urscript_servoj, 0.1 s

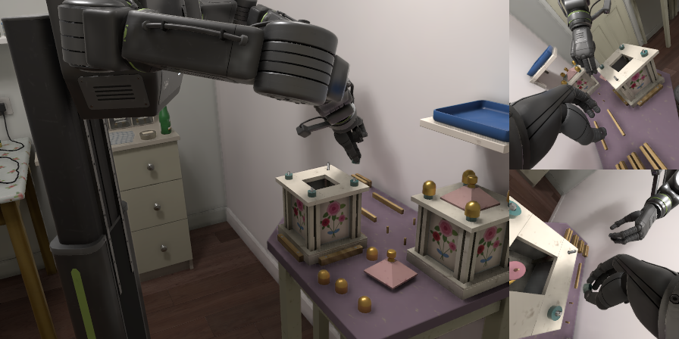R joints 83 24 -108 103 49 -34 5, 496 53 199, 42 -2 -91, 4 100 -1, 9, tips 13 31 103, 20 53 105, 6 52 104, -8 36 47, -18 35 43. L joints 95 67 -117 108 108 -36 -38, 468 230 221, 0 0 -100, -42 91 0, 25, tips 12 -20 104, 20 -58 105, 5 -58 105, -8 -33 55, -18 -33 50. Torso joints 849. Base. Camera 352 -877 555, -8 92 -37, 100 6 -6
servoj([1.4526, 0.4131, -1.8891, 1.7907, 0.8580, -0.5904, 0.0843]) # right
rq_move(226) # right
set_thumb([0.013, 0.031, 0.103]) # right
set_index([0.020, 0.053, 0.105]) # right
set_middle([0.006, 0.052, 0.104]) # right
set_ring([-0.008, 0.036, 0.047]) # right
set_little([-0.018, 0.035, 0.043]) # right
servoj([1.6544, 1.1676, -2.0338, 1.8910, 1.8866, -0.6250, -0.6664]) # left
rq_move(176) # left
set_thumb([0.012, -0.020, 0.104]) # left
set_index([0.020, -0.058, 0.105]) # left
set_middle([0.005, -0.058, 0.105]) # left
set_ring([-0.008, -0.033, 0.055]) # left
set_little([-0.018, -0.033, 0.050]) # left
set_torso([0.849])
set_base([0.000, 0.000, 0.0000])

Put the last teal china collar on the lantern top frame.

servoj([1.3847, 0.3386, -1.8205, 1.8939, 0.6938, -0.7682, 0.2623]) # right
rq_move(255) # right
set_thumb([0.014, 0.038, 0.101]) # right
set_index([0.019, 0.048, 0.104]) # right
set_middle([0.005, 0.049, 0.103]) # right
set_ring([-0.009, 0.036, 0.047]) # right
rq_move(175) # left
set_thumb([0.013, -0.020, 0.104]) # left
set_base([0.000, 0.000, 0.0001])
